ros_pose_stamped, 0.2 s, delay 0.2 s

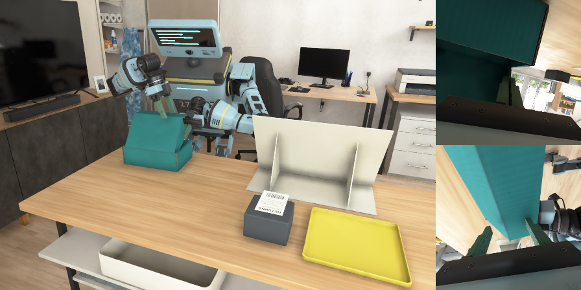R 560 39 1008, 1 35 -94, -100 0 -1, 71. L 559 102 918, 93 2 -36, -4 100 -4, 2. Base. Camera 1659 563 1350, -89 -25 -37, -28 96 1
right_pose: {position: {x: 0.5597, y: 0.0392, z: 1.0084}, orientation: {x: -0.695, y: 0.697, z: 0.122, w: 0.127}}
right_gripper: {position: 0.0713}
left_pose: {position: {x: 0.5589, y: 0.1019, z: 0.9175}, orientation: {x: -0.026, y: 0.824, z: -0.005, w: 0.567}}
left_gripper: {position: 0.0024}
base: {forward: 0.0000, left: 0.0000, turn_left: 0.000}

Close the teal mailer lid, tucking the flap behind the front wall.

right_pose: {position: {x: 0.5626, y: 0.0386, z: 0.9956}, orientation: {x: -0.696, y: 0.697, z: 0.119, w: 0.126}}
right_gripper: {position: 0.0718}
left_pose: {position: {x: 0.5605, y: 0.1020, z: 0.9192}, orientation: {x: -0.026, y: 0.826, z: -0.002, w: 0.563}}
left_gripper: {position: 0.0002}
base: {forward: 0.0000, left: 0.0001, turn_left: 0.000}
